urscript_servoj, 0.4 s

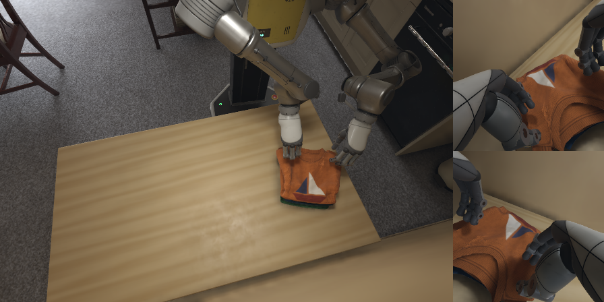R joints 118 38 -116 106 -113 51 -61, 604 -24 110, 4 16 -99, 98 -19 1, 35, tips 14 25 134, 24 77 136, 6 76 135, -12 77 131. L joints 50 46 -43 118 49 -78 53, 648 116 108, -5 -15 -99, -95 32 -1, 35, tips 14 -25 134, 25 -77 135, 7 -76 136, -11 -77 131. Torso joints 576. Base. Camera 956 -323 871, -44 7 -89, 16 99 0
servoj([2.0540, 0.6614, -2.0312, 1.8482, -1.9641, 0.8825, -1.0709]) # right
rq_move(168) # right
set_thumb([0.014, 0.025, 0.134]) # right
set_index([0.024, 0.077, 0.136]) # right
set_middle([0.006, 0.076, 0.135]) # right
set_ring([-0.012, 0.077, 0.131]) # right
servoj([0.8776, 0.8058, -0.7579, 2.0610, 0.8584, -1.3662, 0.9277]) # left
rq_move(168) # left
set_thumb([0.014, -0.025, 0.134]) # left
set_index([0.025, -0.077, 0.135]) # left
set_middle([0.007, -0.076, 0.136]) # left
set_ring([-0.011, -0.077, 0.131]) # left
set_torso([0.576])
set_base([0.000, 0.000, 0.0000])

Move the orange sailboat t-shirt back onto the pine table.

servoj([2.0176, 0.6110, -2.0478, 1.8347, -2.0285, 0.8937, -0.9994]) # right
servoj([0.8375, 0.7867, -0.7863, 2.0411, 0.7994, -1.3285, 0.9204]) # left
rq_move(167) # left
set_index([0.025, -0.077, 0.136]) # left
set_middle([0.007, -0.075, 0.135]) # left
set_torso([0.574])
